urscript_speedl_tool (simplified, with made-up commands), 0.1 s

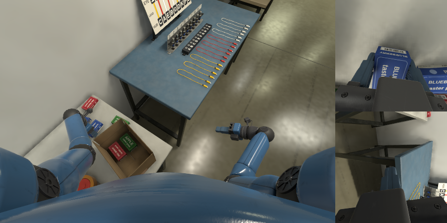R 285 807 325, -75 57 34, -52 -82 24, 0. L -485 921 355, 0 100 0, -86 0 51, 61. Base. Head 0 61. Camera 1733, 0 88 48, 100 0 0

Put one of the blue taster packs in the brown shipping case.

right: speedl(in_tool([0.000, 0.000, 0.000, 0.00, 0.00, 0.00]), a=5)
right: rq_move(255)
left: speedl(in_tool([0.000, -0.007, -0.175, -0.01, 0.01, 0.09]), a=5)
left: rq_move(129)
set_base([0.000, 0.000, 0.00])
set_head([0.00, 0.00])
